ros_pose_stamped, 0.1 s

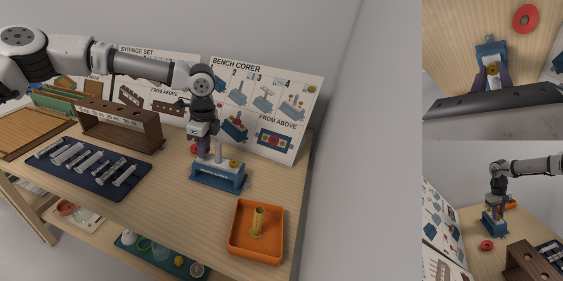R 754 -289 96, 1 0 -100, 100 -3 1, 26. Base. Camera 272 -501 529, 74 29 -60, 36 -93 -1
pose: {position: {x: 0.7539, y: -0.2893, z: 0.0957}, orientation: {x: 0.716, y: 0.698, z: 0.003, w: 0.002}}
gripper: {position: 0.0259}
base: {forward: 0.0000, left: 0.0000, turn_left: 0.000}

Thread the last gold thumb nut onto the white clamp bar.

pose: {position: {x: 0.7535, y: -0.2879, z: 0.0926}, orientation: {x: 0.716, y: 0.698, z: 0.003, w: 0.002}}
gripper: {position: 0.0192}
